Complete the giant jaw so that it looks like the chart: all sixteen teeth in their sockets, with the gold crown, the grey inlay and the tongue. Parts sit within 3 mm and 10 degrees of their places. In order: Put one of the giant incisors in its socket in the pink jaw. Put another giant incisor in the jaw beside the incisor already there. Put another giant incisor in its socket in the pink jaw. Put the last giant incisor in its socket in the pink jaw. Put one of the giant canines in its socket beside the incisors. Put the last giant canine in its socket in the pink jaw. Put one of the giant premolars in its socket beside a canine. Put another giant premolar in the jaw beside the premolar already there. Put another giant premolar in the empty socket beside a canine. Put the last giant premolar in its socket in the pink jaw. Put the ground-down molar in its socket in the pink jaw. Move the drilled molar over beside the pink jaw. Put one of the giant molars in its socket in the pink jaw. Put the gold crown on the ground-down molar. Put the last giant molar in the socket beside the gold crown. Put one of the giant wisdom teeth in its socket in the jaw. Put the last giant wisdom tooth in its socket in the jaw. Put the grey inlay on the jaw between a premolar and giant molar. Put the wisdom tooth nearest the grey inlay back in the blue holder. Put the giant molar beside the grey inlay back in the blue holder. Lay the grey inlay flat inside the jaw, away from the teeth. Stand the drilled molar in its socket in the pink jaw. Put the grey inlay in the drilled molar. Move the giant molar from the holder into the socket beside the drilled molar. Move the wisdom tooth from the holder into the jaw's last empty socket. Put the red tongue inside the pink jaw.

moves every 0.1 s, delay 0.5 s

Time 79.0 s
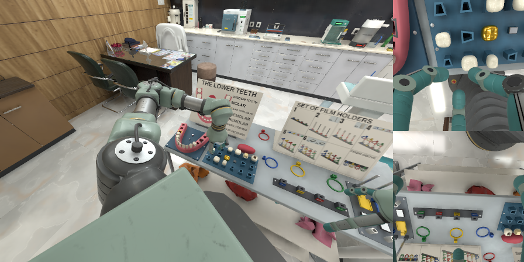C545 R603595266500600500443500582142t500418647i571541647m429541647e626545200 L527631349501600500599499488029t500523647i520489646m481489646e456565366 E554546

L500525498
hold
hold
hold
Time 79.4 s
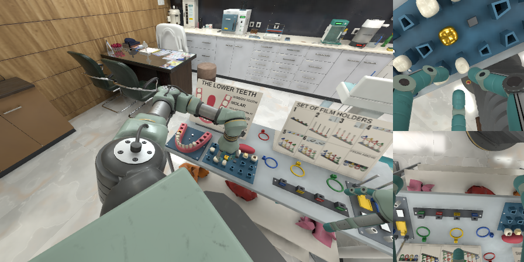C545 R602595266500600500443500582142t500418647i571541647m429541647e626545200 L537640342500600500589500455029t500523647i520489646m481489646e471570366 E554546

hold
hold
Lt500495500i497502500m504502500
Li496502500
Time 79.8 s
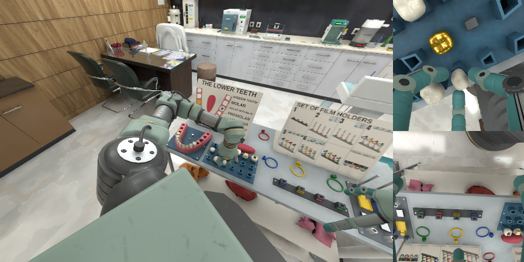C545 R603595266500600500443500582142t500418647i571541647m429541647e626545200 L538649341500600500588500453029t500523647i520489646m481489646e473575365 E554546

Lt500495500i496502500m504502500
Lt500495500i496502500m505502500
Lt500499500i496502500m501500500
Lt500497498i497502498m503502498
Lt500493496i492505495m508506495
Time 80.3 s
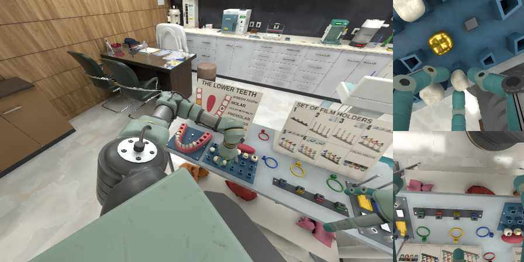C545 R603595266500600500443500582142t500418647i571541647m429541647e626545200 L538649342500600500588500453026t500520647i519489646m482490647e473575365 E554546

Lt500489495i488507493m514508493
L499496499t500489495i487507493m514508493
L499479499m513508493
L497461501500498500500
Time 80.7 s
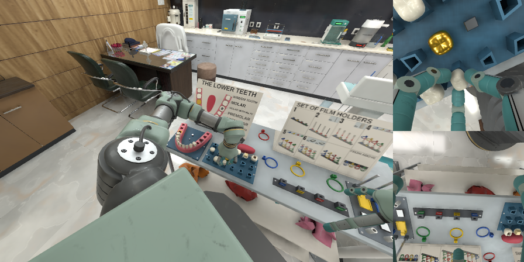C545 R603595266500600500443500582142t500418647i571541647m429541647e626545200 L538649342500600500588500453020t500517647i516491647m484490647e473575365 E554546

L488451510500488500500m512508493
L475452521500476500500
L462466532500463500500
L454480540500456500500
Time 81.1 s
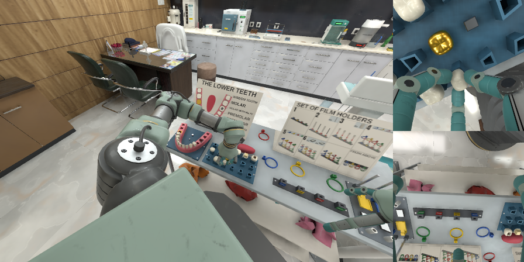C545 R603595266500600500443500582142t500418647i571541647m429541647e626545200 L538648341500600500588500453017t500516646i515491646m486491646e473575365 E554546

L451491543500452500500
L450497545500451500500
L451498544500451501500
L452500543500452501500
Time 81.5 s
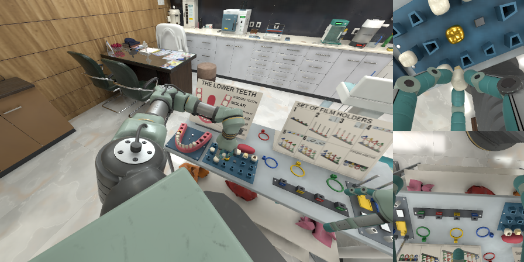C545 R602595266500600500443500582142t500418647i571541647m429541647e626545200 L534635345500600500594500466017t500516646i515492646m486491646e469569366 E554546

L456503538500456501500
L462509533501462500500
L472515524501472500500
L481520516501482500500m511509493
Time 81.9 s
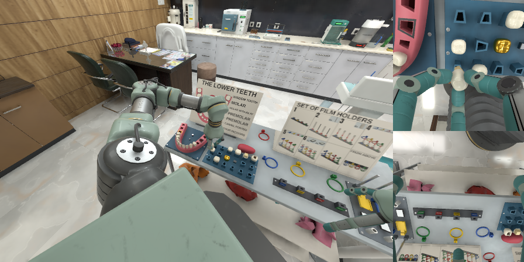C545 R603595266500600500443500582142t500418647i571541647m429541647e627545200 L520632359501600500599500516017t500516646i515492646m486491646e452564365 E554546

L490516508500490500500
hold
hold
hold
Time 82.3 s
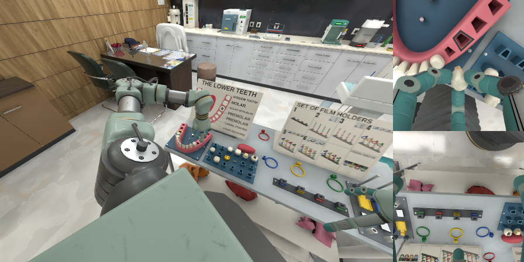C545 R603595266500600500443500582142t500418647i571541647m429541647e627546200 L507634371500600500581500558017t500516646i515492646m486491646e439560361 E554546

hold
L500500498502497500500
L500502497503493500500
L500507497503493500500
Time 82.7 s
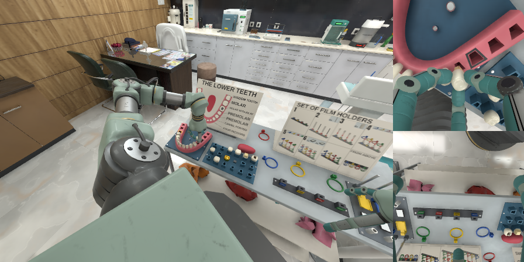C545 R603595266500600500443500582142t500418647i571541647m429541647e627546200 L503639374500600500573500568017t500516646i515492646m486492646e437560360 E554546

L500510498
L500513498501498500500
L500513499
L500511499
L500508499
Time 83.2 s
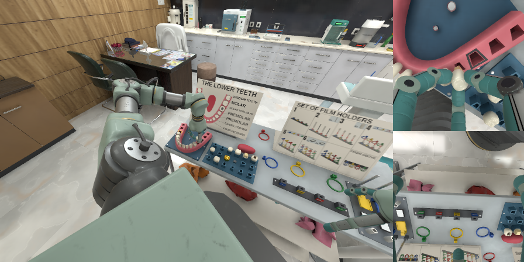C545 R603595265500600500443500582142t500418647i571541647m429541647e627546200 L503639374500600501572500570017t500516646i515492646m486492646e437560360 E554546

hold
L499502498
hold
hold
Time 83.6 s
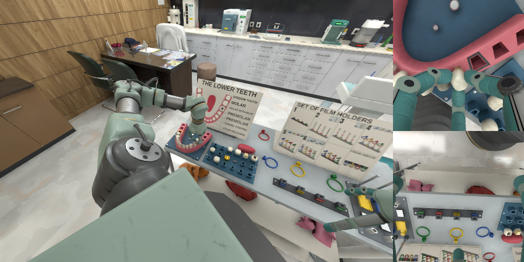C545 R603595266500600500443500582142t500418647i571541647m429541647e627546200 L503643374500600502569499573017t500516646i515492646m486492646e438562360 E554546

Lm510510494
hold
Lt500492496i490505495m508507495
L500498499t500497499i497502499m503502499
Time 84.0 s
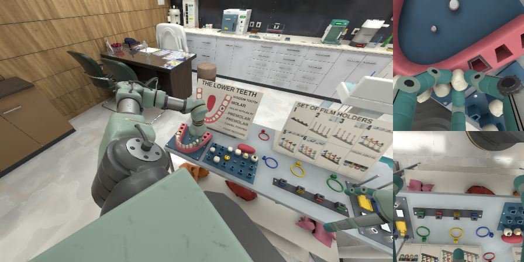C545 R603595266500600500443500582142t500418647i571541647m429541647e627546200 L503646374500600502569498573017t500516646i515492646m486492646e438563360 E554546

L500497499t500501500i501500500m500499500
L500496499t500502500i502499500m499499500
L500493499t500503500i503498500m498498500
L502478498t500503500i503498500m497499500
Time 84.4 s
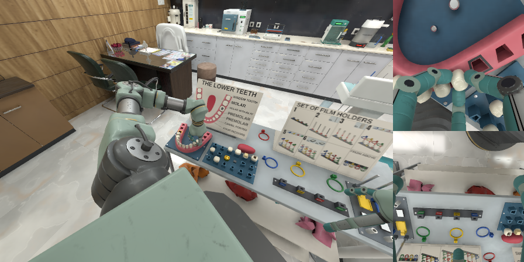C545 R603595266500600500443500582142t500418647i571541647m429541647e627546200 L503646374500600503569498573017t500516646i515492646m486492646e438563360 E554546

L507463496500499500500i502499500
L527457490500497500500t500502500m498499500
L550463483500494500500
L571476476499492500500t500501500i501499500m499499500
L582487473499491500500t500501500e577523517
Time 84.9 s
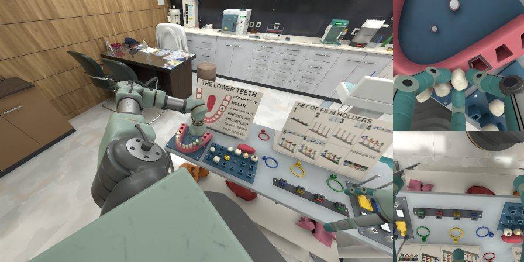C545 R603595266500600500443500582142t500418647i571541647m429541647e627546200 L503645374500600502569498573022t500519647i517491646m484491646e438562360 E554546

L586494472499490500500
L587497471499490500500
L586497471500490500500
L585499471500490499500
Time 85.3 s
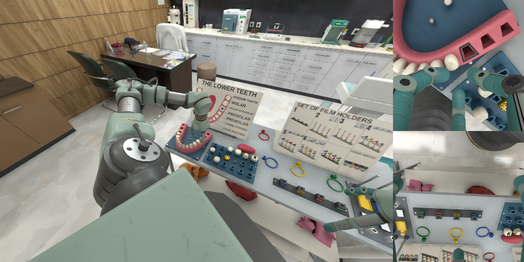C545 R603594266500600500443500582142t500418647i571541647m429541647e627546200 L509635372500600502567498574027t500522647i519489646m482489646e441561362 E554546

L583504471500490499500
L577513473499491499500
L558528479
L536540487500496500500
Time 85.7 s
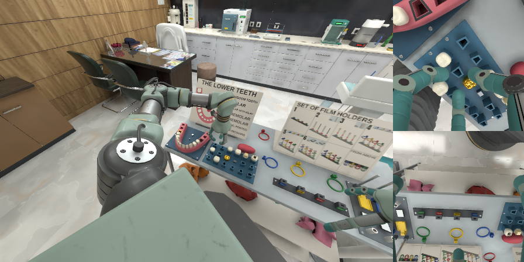C545 R603594266500600500443500582142t500418647i571541647m429541647e626545200 L535632364500600501559499581029t500522647i520489646m481489647e464568366 E554546

L516544493
L504539497
L500525499
hold
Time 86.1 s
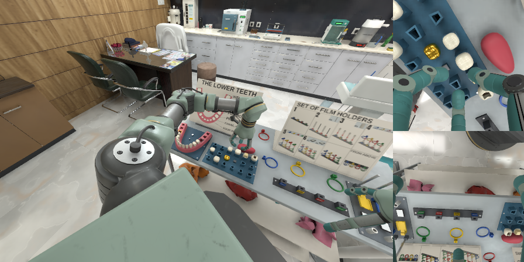C545 R602594266500600500443500582142t500418647i571541647m429541647e626545200 L561633356500600500550500587029t500523647i520489646m481489647e491573364 E554546

Lm499500500
hold
hold
hold
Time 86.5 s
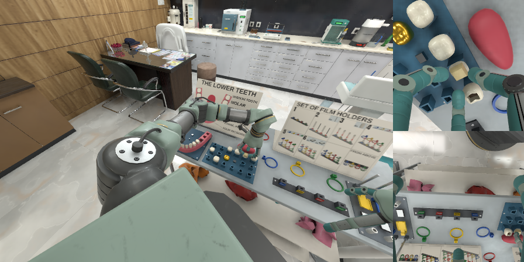C545 R602594265500600500443500582142t500418647i571541647m429541647e626545200 L570645352499600500547501588029t500523647i520489646m481489647e500580359 E554546

L499499499t500496500i497502501m502502501
Lt500495500m503503501
Lt500495500i496502500m503503500
Lt500495500i495503500m505504500
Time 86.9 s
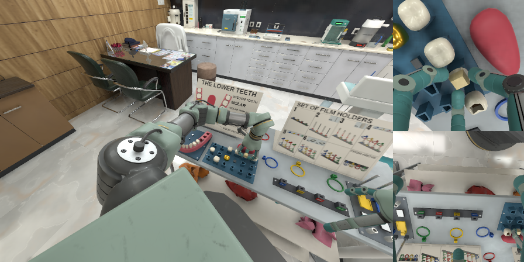C545 R602594265500600500443500582142t500418647i571541647m429541647e626545200 L570649353500600500547500588029t500523647i520489646m482488646e500582358 E554546

Lt500499500i497502500m501501500
Lt500496498i494503497m506504497
Lt500492496i489506494m511507494
Lt500489494i486508491m515509491
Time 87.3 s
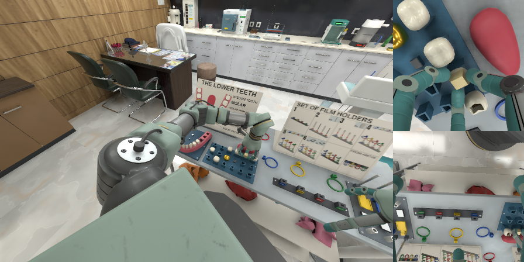C545 R602594265500600500443500582142t500418647i571541647m429541647e626545200 L570649353500600500547500588023t500519647i518490647m483490647e500582358 E554546

L500496499t500493497i491505495m510506495
L499481499
L496464501
L479455509500498500500
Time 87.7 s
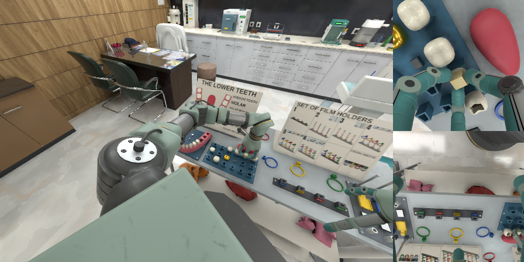C545 R602594266500600500443500582142t500418647i571541647m429541647e626545200 L570649353500600500547500588020t500517647i516491647m485491647e500582358 E554546

L458456518500497500500
L437470528500495500500
L425482533500494500500
L419493536499494500500
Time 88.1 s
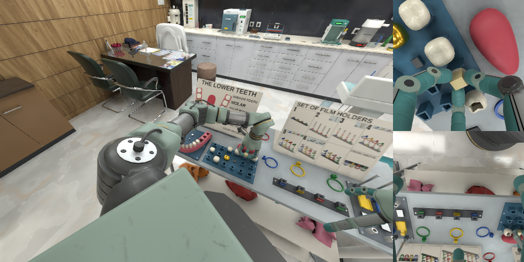C545 R602594265500600500443500582142t500418647i571541647m429541647e626545200 L570647353500600500547500588018t500517646i516492646m485491647e500582358 E554546

L418497536499494500500
L418498537500494500500
L418499536500494501500
L419498536500494501500
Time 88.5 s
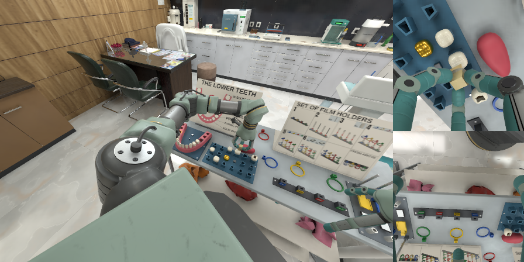C545 R602594265500600500443500582142t500418647i571541647m429541647e626545200 L558635358500600500544499590018t500517646i516492646m485491647e490574364 E554546

L418499536500494501500
L419498536500494500500
L418498536500494500500
L420498536500494500500
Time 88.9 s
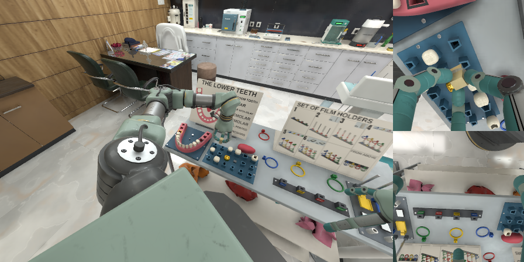C545 R603594265500600500443500582142t500418647i571541647m429541647e626545200 L533634370500600500538500593018t500517646i516492646m485491647e465570366 E554546

L423498534501494500500
L430500531501494500500
L440503526501495500500
L455510519
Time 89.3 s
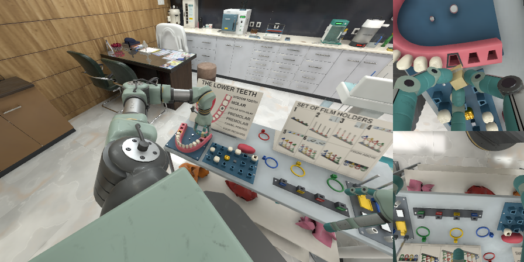C545 R603594265500600500443500582142t500418647i571541647m429541647e626545200 L508635382500600500532500595018t500517646i516492646m485491647e444563363 E554546

L470515513500498500500
L483513506
L492508502
hold
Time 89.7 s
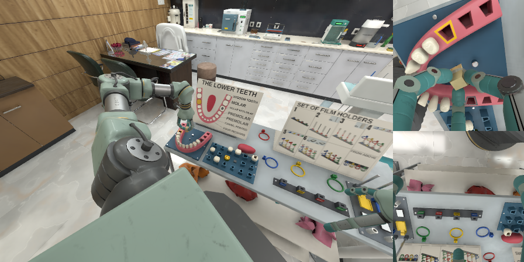C545 R603594265500600500443500582142t500418647i571541647m429541647e627545200 L485635393500600500526500597018t500517646i516492646m485491647e429554357 E554546

hold
hold
L500499499502499501500t500493497i491503496m510505495
L501502499503499501500
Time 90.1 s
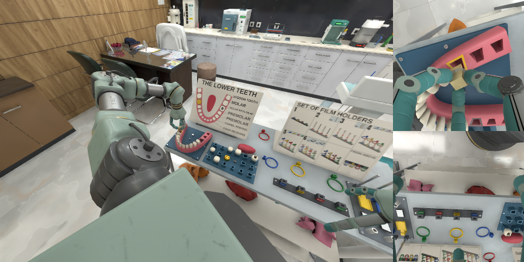C545 R603594265500600500443500582142t500418647i571541647m429541647e627545200 L475639397500600499523500597018t500517646i516492646m485491647e426552355 E554546

L501506499
L501510498
L500512498
L500513498
L500511498
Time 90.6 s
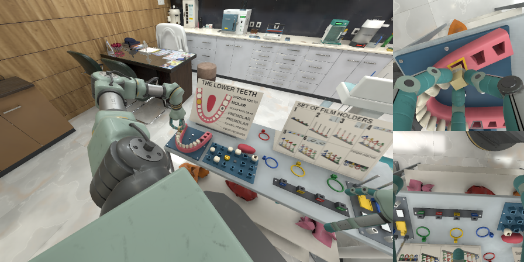C545 R603594265500600500443500582142t500418647i571541647m429541647e627545200 L475640397500600500523500597019t500517646i516491646m485491647e426552355 E554546

L500508499
L500504499
hold
hold
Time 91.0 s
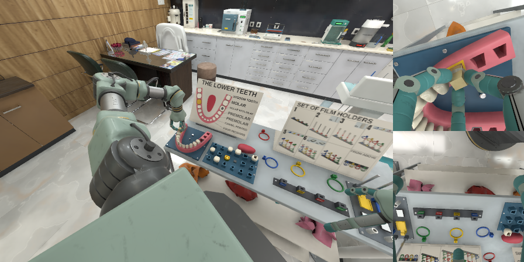C545 R603594265500600500443500582142t500418647i571541647m429541647e627545200 L475643397499600502522498597019t500517646i516491646m485491647e426553355 E554546

hold
Lt500495497i493503497m508503496
Lt500498499i498501499m503501499
L500497498t500501500i501500500m499500500
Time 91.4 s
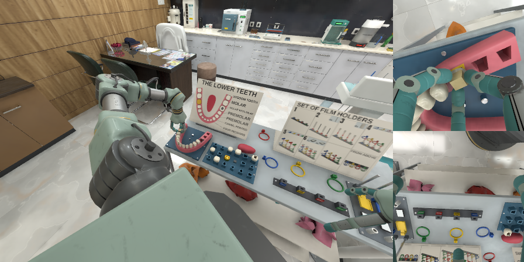C545 R603594265500600500443500582142t500418647i571541647m429541647e627545200 L475646397499600502523498597019t500517646i516491646m485491647e427554356 E554546

L500493498t500502500i502499500m498499500
L503478497t500503500i502498500m497499500
L509463494t500504500i503498500m497498500
L529459485500502500500t500508500i506496500m493496500
L551466474500504500500i505497500
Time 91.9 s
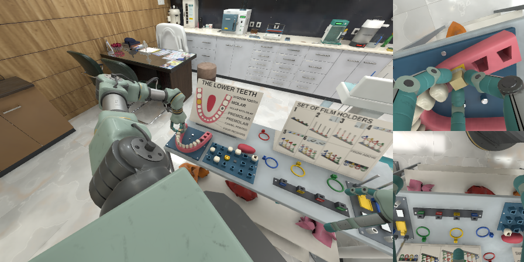C545 R603594265500600500443500582142t500418647i571541647m429541647e627545200 L475646397499600502522498597019t500517646i516491646m485491647e427554356 E554546

L570480466499505500500t500505500
L579490462499506500500
L582495460499506500500
L583497459500506500500
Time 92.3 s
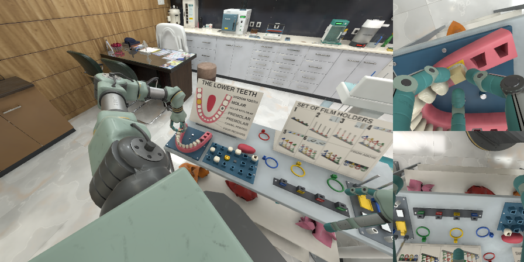C545 R603594265500600500443500582142t500418647i571541647m429541647e627545200 L476642397500600502522498597025t500520646i519489647m482490647e426553355 E554546

L583498459500506500500e565529518
L583498459500506500500
L583498459500506500500
L583498459500506500500
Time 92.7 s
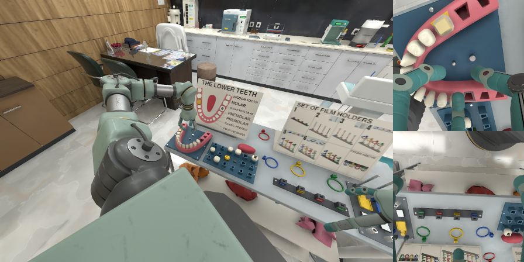C545 R603594266500600500443500582142t500418647i571541647m429541647e627545200 L494634389500600502527499596038t500527646i524487647m477486647e432557359 E554546

L583498459500506500500
L583498459500506499500
L583498459500506499500
L582499459500506499500
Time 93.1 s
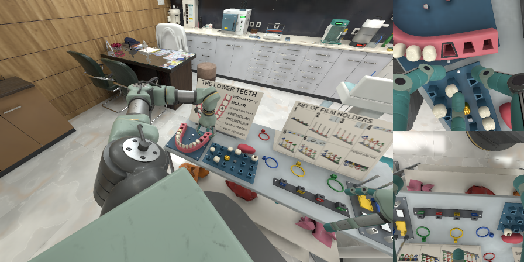C545 R603594265500600500443500582142t500418647i571541647m429541647e627545200 L519634376500600501533499594039t500527646i524487647m476486647e450566364 E554546

L580502460500506500500
L575508462500505500500
L558522471500504500500
L539536480
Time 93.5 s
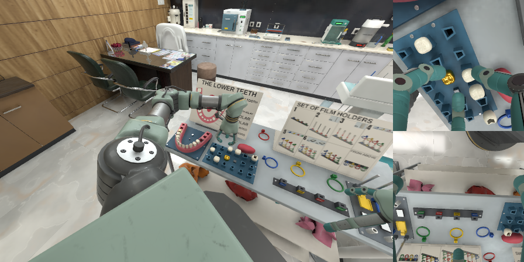C545 R603594265500600500443500582142t500418647i571541647m429541647e626545200 L545634364499600501539499592039t500527646i524487647m476486647e475572366 E554546

L519541489
L507538495500501499500
L501525498
hold
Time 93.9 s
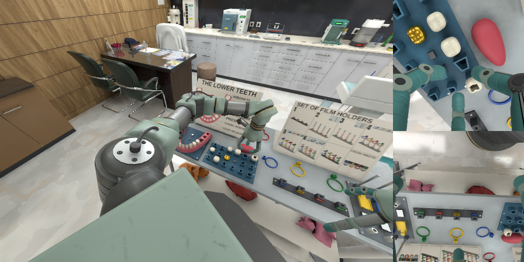C545 R602594265500600500443500582142t500418647i571541647m429541647e626545200 L570635352499600500545500590039t500527646i524487647m476486647e500575361 E554546

hold
hold
hold
hold
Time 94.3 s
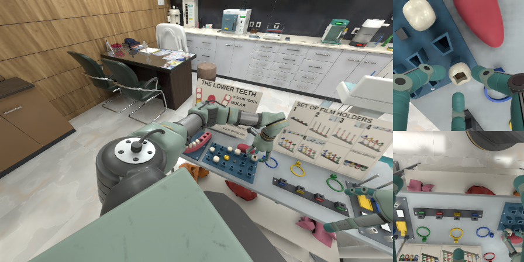C545 R602594265500600500443500582142t500418647i571541647m429541647e626545200 L580646347499600500547500589039t500527646i524487647m476486647e510581355 E554546

hold
hold
L498499500
hold
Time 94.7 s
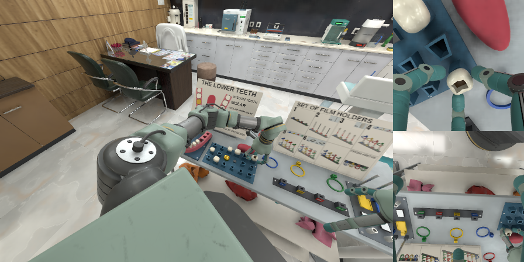C545 R602594265500600500443500582142t500418647i571541647m429541647e626545200 L580649347500600500547500588039t500527646i524487647m476486647e510583354 E554546

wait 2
L499498500t500497500i496502500m504503500
Lt500496500
Lt500496500i496502500m505503500
Lt500496500i495502500m505503500
Lt500499500i497502499m503502499
Lt500495498i492505496m508505496
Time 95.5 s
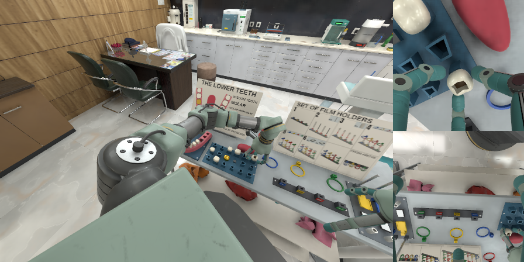C545 R602594265500600500443500582142t500418647i571541647m429541647e626545200 L580650347500600500547500588039t500527646i524487647m476486647e510583354 E554546

Lt500491496i487508493m514508493
Lt500490495i486507493m514507492
L499496499t500492497i489505495m511505495
L497481499
L493466501
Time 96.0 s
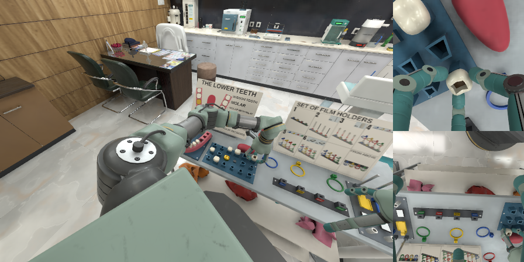C545 R602594265500600500443500582142t500418647i571541647m429541647e626545200 L580649348500600500547500588031t500523647i520488647m480488648e509583354 E554546

L475458509500502500500m511505495
L453462519500505500500
L434475528500507500500
L423486533499508500500t500492496i488505495m512507494e427490522
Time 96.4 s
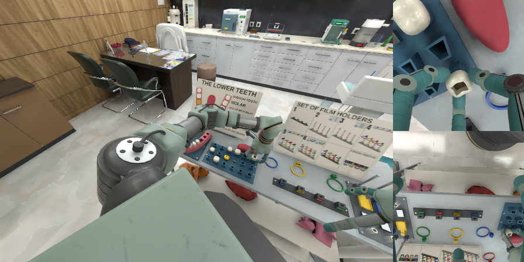C545 R602594265500600500443500582142t500418647i571541647m429541647e626545200 L580649348500600500547500588027t500522646i519490646m481490646e509583354 E554546

L419494534499508500500
L418498535499508500500
L419499534500508500500
L420498534500508501500
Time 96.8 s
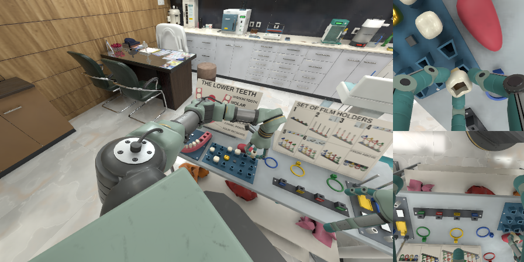C545 R602594265500600500443500582142t500418647i571541647m429541647e626545200 L574639350500600501548499588026t500522646i518490645m482490646e504577359 E554546

L421498533500508501500
L424498532500508501500
L430499529500507500500
L440500525500506500500
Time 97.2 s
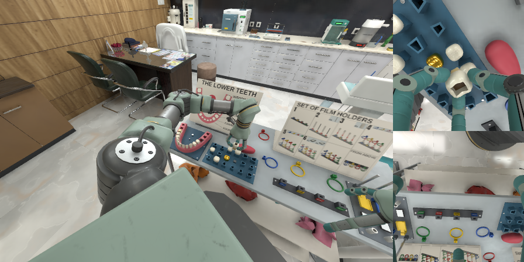C545 R602594265500600500443500582142t500418647i571541647m429541647e626545200 L551636361501600500556500583026t500521645i518490645m482490646e480574365 E554546

L454506519500505500500
L468511513
L482510507
hold
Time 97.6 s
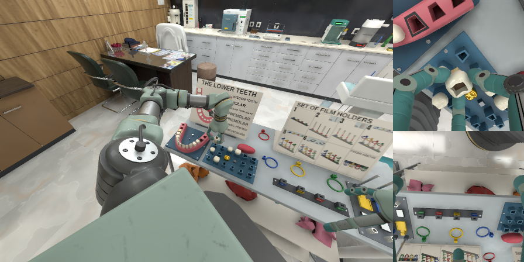C545 R603594265500600500443500582142t500418647i571541647m429541647e626545200 L527637372500600500562500578026t500521645i518490645m482490646e457568365 E554546

L497501500501500500500
hold
hold
hold
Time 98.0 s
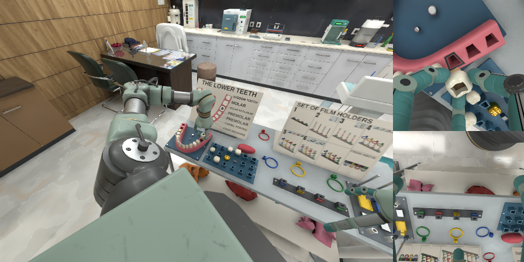C545 R603594266500600500443500582142t500418647i571541647m429541647e627545200 L511638379500600500567500574026t500521645i518490645m482490646e444563362 E554546

hold
hold
hold
L501499498
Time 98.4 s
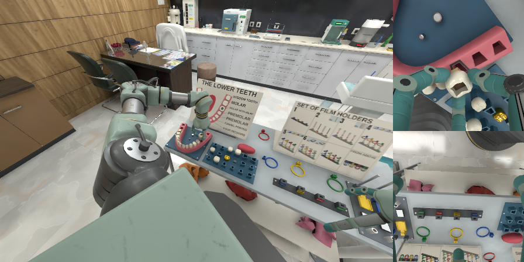C545 R603594265500600500443500582142t500418647i571541647m429541647e626545200 L508640380500600500567500574026t500521645i518490645m482490646e442563362 E554546

hold
hold
L500498498
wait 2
L499501498503501496500
L499504498505501494500
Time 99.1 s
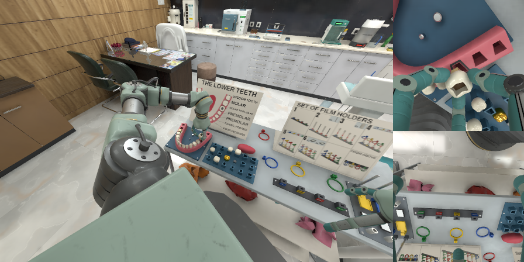C545 R603594265500600500443500582142t500418647i571541647m429541647e627545200 L509640380500600500567500574026t500521645i518490645m482490646e442563362 E554546

L499508498505501493500
L500511498
L499513499
L500513499
L500512499
L500508499
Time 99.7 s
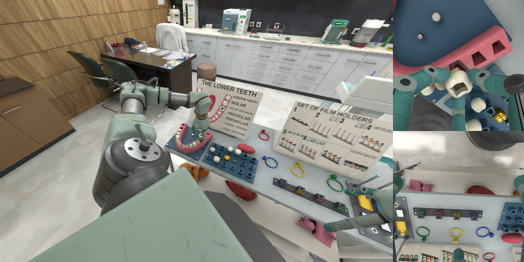C545 R603594265500600500443500582142t500418647i571541647m429541647e626545200 L509641380502600502568497573026t500521645i518490645m482490646e441563361 E554546

L499505498
hold
hold
hold
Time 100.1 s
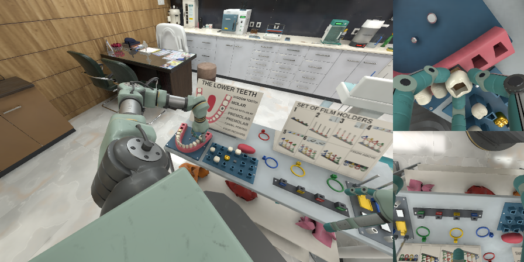C545 R603594266500600500443500582142t500418647i571541647m429541647e627545200 L509645380507600505568492573026t500521645i518490645m482490646e440564361 E554546

hold
L500499498t500496499i494502498m506504498
Lt500499500i500500501m501500500
L500498498t500501500i501499500m499499500
